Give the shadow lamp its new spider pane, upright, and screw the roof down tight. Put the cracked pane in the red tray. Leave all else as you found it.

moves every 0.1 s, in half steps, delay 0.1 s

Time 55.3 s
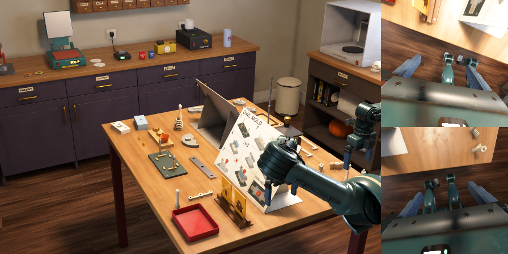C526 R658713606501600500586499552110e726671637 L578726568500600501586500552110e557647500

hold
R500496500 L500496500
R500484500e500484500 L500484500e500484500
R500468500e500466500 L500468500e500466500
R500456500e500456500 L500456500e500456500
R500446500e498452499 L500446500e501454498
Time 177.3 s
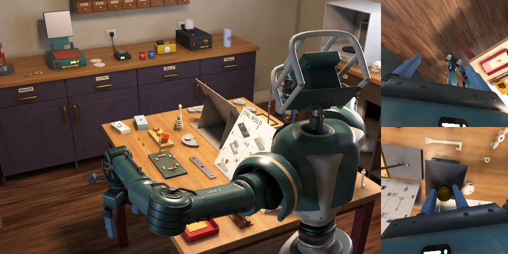C526 R610714704500600500578500437039e651659641 L450699501499600501544500590110e487638436

R502500500496388499500
R502500500498396500500
R500500500498434500500
hold
hold
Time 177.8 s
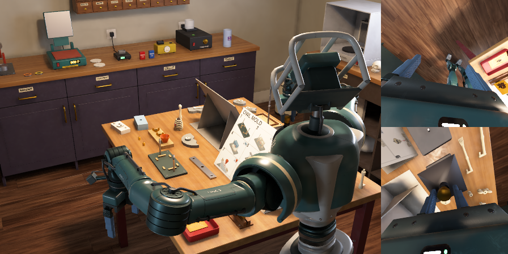C526 R610714705500600500597500523039e651660641 L450699501499600501544500590110e487638436

hold
R500502500502512500461
R500500500502528500500
R500500500500562500500
R500500500500594500500
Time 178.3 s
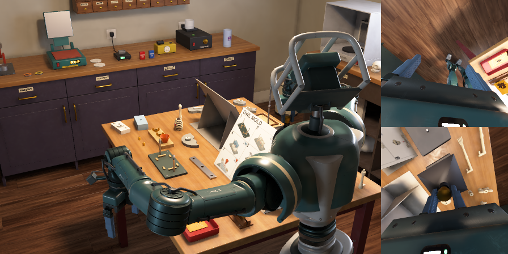C526 R610714704500600500600500509030e651660641 L450699501500600501544500590110e487638436

R500500500502610500500
R500500500502610500500
R502500500502610500500e504494501
R502500500504612501500
R502500500504612501500
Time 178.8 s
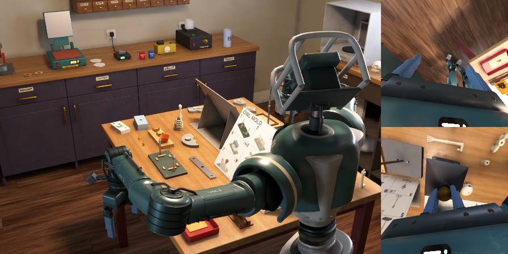C526 R610714704500600499568499427029e650660641 L450699501500600501544500590110e487638436

R502500500504610501500
R502500500502612500500
R502500500502612500500
R502500498504612499500
R502500498504614499500
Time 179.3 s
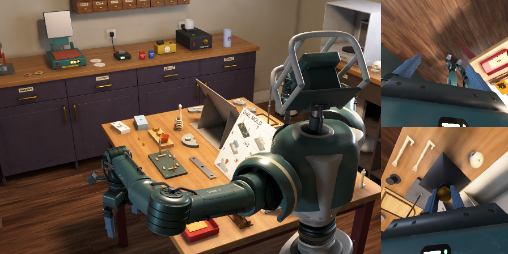C526 R610714705500600499472499404029e650660641 L450699501500600500544500590110e487638436

R502500498504612499500
R502500498502610498500e504494501
R502500498502610498500
R502500498502612498500
R502500498502614498500
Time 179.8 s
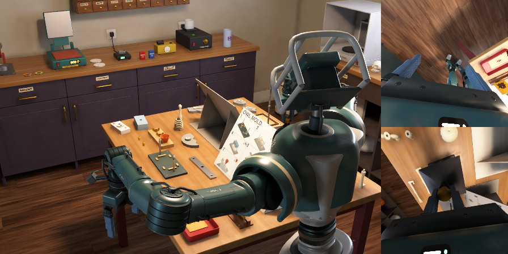C526 R610714705499600499403499476029e650659641 L450699501500600501544500590110e487638436

R500500498502610498500
R500500498502612498500
R500500498502612498500
R500500498502610498500
R500500498502612500500
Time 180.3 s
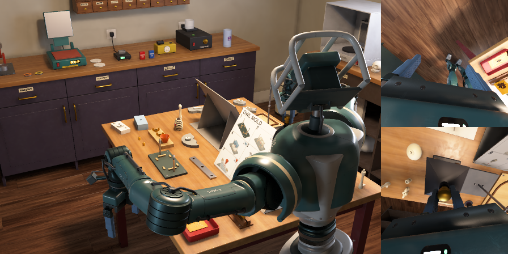C526 R610714705500600500430500572029e651660641 L450699501500600501544500590110e487638436

R498500498502612500500e502494500
R498500498502610500500 Le498508500
R498500500504612501500
R498500500504606501500
R500500500502564500500
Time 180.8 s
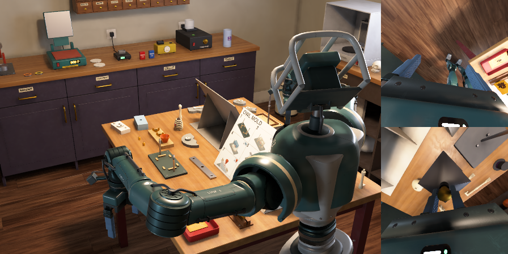C526 R610714705500600499536501593029e650660641 L450699501500600501544500590110e487639435

R500498500502522500500
hold
hold
hold
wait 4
R500498500502488500510
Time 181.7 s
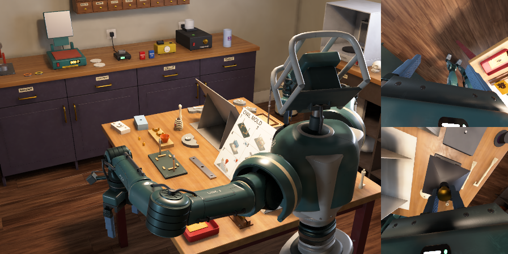C526 R610714705500600499553501585029e651660641 L450699501500600501544500590110e487639435

R500498500502472500500
R500498500500438500500
R500500500498406498500e500494502
R500500500498394498500
R500500500498388500500
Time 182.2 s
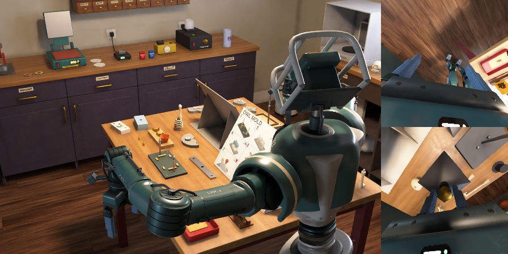C526 R610714705501600500502500600039e651660641 L450699501500600501544500590110e487639435

R500500500498388500500
R500500500498390500500
R500500500498390500500
R500500500498388500500
R500500500498388500500
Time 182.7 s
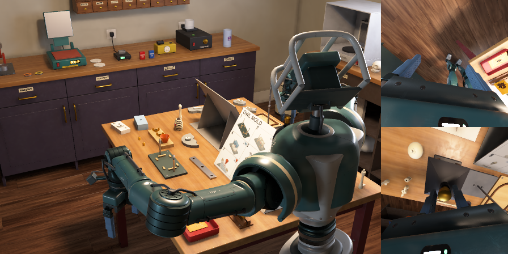C526 R610714704500600500410501543039e651660641 L450699501500600501544500590110e487639435

R500500500498388500500
R500500500498390500500
R500500500498388500500e502494500
R502500500498388500500
R500500500498388502500
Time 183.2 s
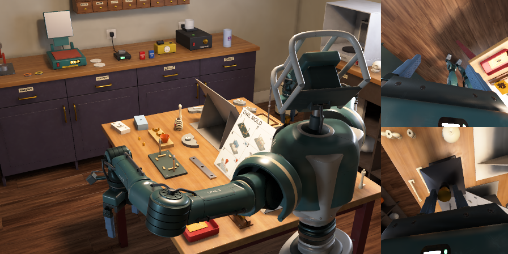C526 R610714704501600500412500453039e651660641 L450699501500600501544500590110e487639435

R500502500498390500500
R500500500498390500500
R500498500498390500500
R500500500498388500500
R500500500498388500500
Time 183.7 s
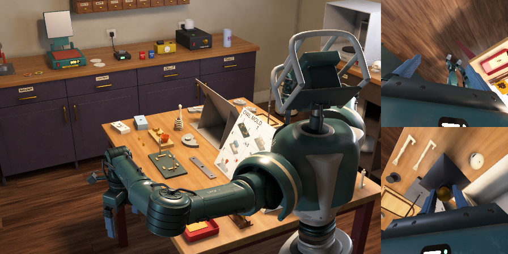C526 R610714704500600500495500400039e651660641 L450699501500600501544500590110e487639435

R500500500498388500500
R500500500498390500500
R500500500498390500500
R500500500498388500500e498494500 Le502500500
R500500500498390500500
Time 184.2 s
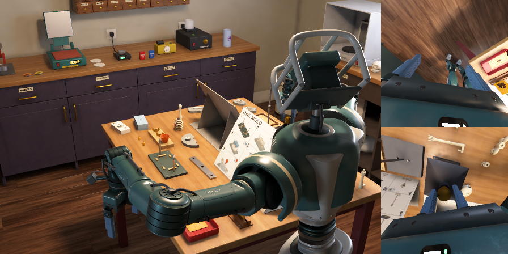C526 R610714704500600500584500446039e651660641 L450699501500600501544500590110e487639435

R500498500498388500500
R502500500498398500500
R500502500498434500500
R500502500500476500500
hold
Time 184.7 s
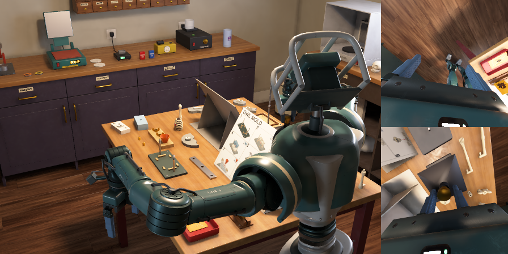C526 R610714704500600500597500523039e651660641 L450699501499600501544500590110e487639436

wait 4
R500502500
hold
hold
hold
R500500500500510500461
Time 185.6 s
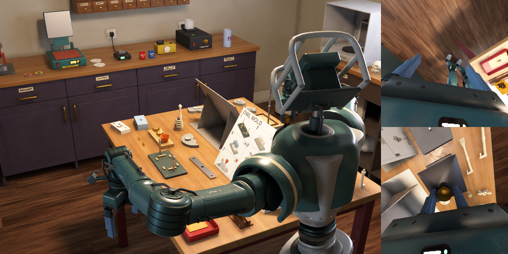C526 R610714704500600500597500523039e651660641 L450699501500600501544500590110e487639436

R500500500500528500500
R500500500500562500500
R500500502502594500500
R502500502502606498500
R502500500502612500500
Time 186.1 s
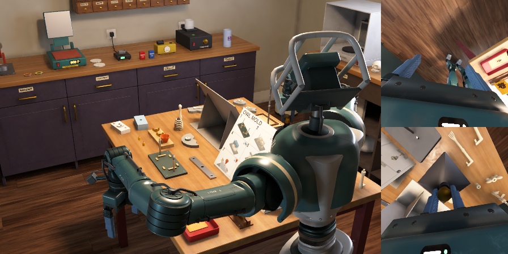C526 R610714704500600500595500470029e651660641 L450699501500600501544500590110e487639436

R502500500502612500500e502496502
R502500500502610500500
R502500500502610498500
R502500500504610499500
R502500500504612499500
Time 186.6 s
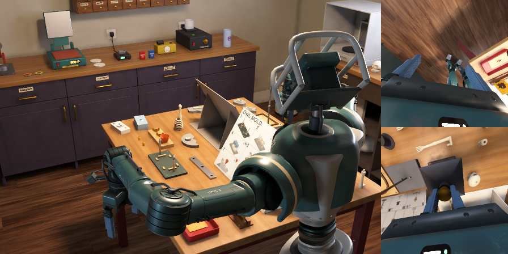C526 R610714705500600499523499403029e650660641 L450699501500600501544500590110e487639436

R502500500504612501500
R502500498504610501500
R502500498504612501500e506494499
R502500498502610498500 Le500504498
R502500498502612498500
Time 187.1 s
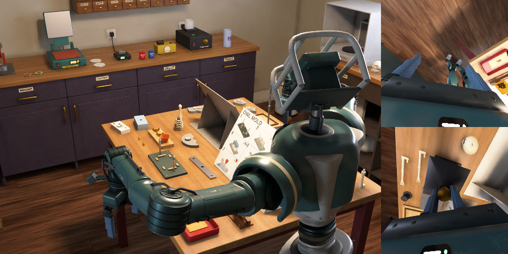C526 R610714705499600499435499424029e651660641 L450699501500600501544500590110e487638436

R502500498502612498500
R502500498502612498500e504494501
R502500498502612498500
R500500498502610498500
R500500498502610498500
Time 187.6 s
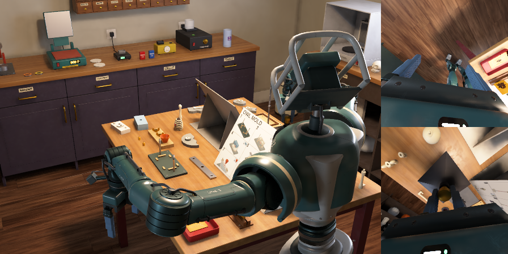C526 R610714705499600499402499517029e651659641 L450699501500600501544500590110e487639435

R500500498502610498500
R500500498502614498500
R500500498502612500500
R498500498502612500500
R498500498502612500500e502496500
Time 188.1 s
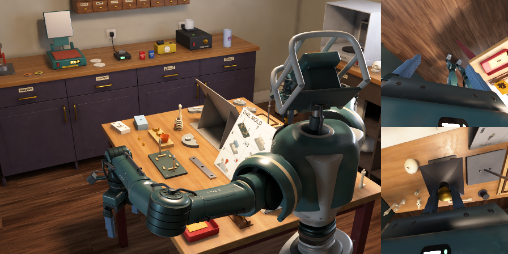C526 R610714705500600499474501597029e651660641 L450699501500600500544500590110e487639435

R498500500504612501500
R498500500504604501500
R498500500504566501500
R500500500502524500500
hold
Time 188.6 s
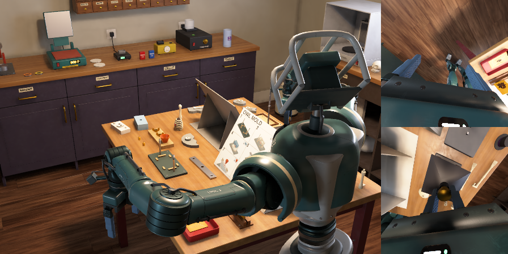C526 R610714705500600499551501586029e651660641 L450699501500600500544500590110e487639435

hold
R500500500502488498510
R500500500500470498500
R500500500500440500500
R500500502500410500500
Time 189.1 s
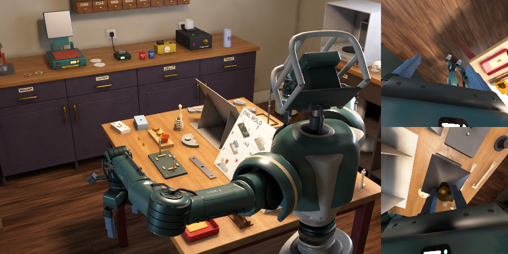C526 R610714704500600500544500590039e651660641 L450699501500600501544500590110e487639435

R500500500498396500500
R500498500498394500500
R500500500498396500500
R500500500498396500500e502494502
R500500500498396500500
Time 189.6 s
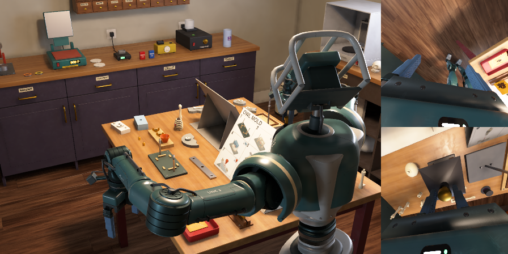C526 R610714704500600500447500585039e651660641 L450699501500600501544500590110e487639435

R500498502498392500500
R500500500498392500500
R500500500498394500500
R500500500498396500500
R500500500498394500500
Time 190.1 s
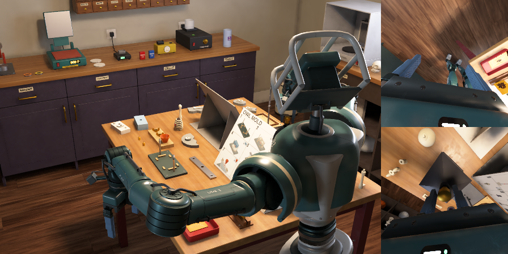C526 R610714705500600500400500502039e651660641 L450699501500600501544500590110e487639435

R500502500498394500500
R500500500498394500500
R500500500498394502500
R500500500498396502500e502494500
R500500500498394500500
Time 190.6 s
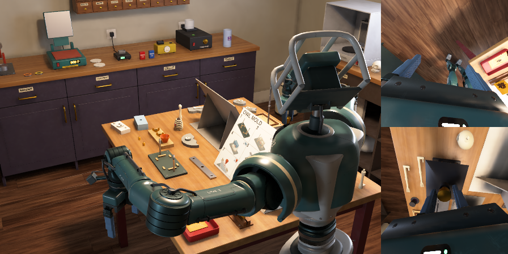C526 R610714705500600499443500418039e651660641 L450699501500600501544500590110e487639435

R500498500500394500500
R500500500498392500500
R500500500498396500500
R500502500498396500500
R500500500498394500500
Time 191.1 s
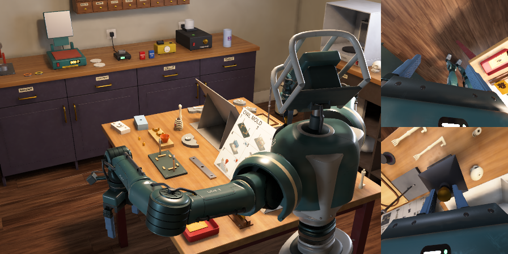C526 R610714705500600500538500408039e651660641 L450699501500600501544500590110e487638435

R500500500498394500500
R500500500498394500500
R500500500498394500500
R500500500498402500500
R500500500500436500500
